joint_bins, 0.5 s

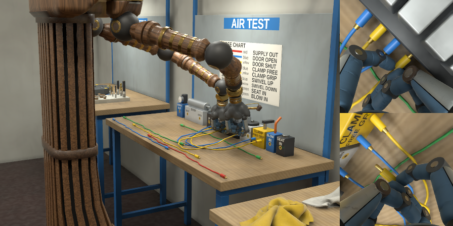R joints 62 79 -115 108 63 -59 -125, 652 -309 71, 21 8 -97, -98 1 -21, 0, tips 0 35 115, 11 1 157, 0 -7 140, -11 1 157. L joints 1 73 -108 69 61 -82 -102, 724 -53 29, 23 31 -92, 97 -4 23, 0, tips 0 -35 115, 14 -2 163, 0 7 139, -14 -1 164. Torso joints 465. Base. Camera -643 -2087 628, 45 87 -20, 89 -46 0

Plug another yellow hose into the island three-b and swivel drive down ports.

128 128 128 128 128 128 128 0 128 128 128 128 128 128 128 128 128 128 128 128 132 131 121 147 113 129 143 0 128 128 127 125 133 131 128 130 126 126 131 133 128 128 128 128
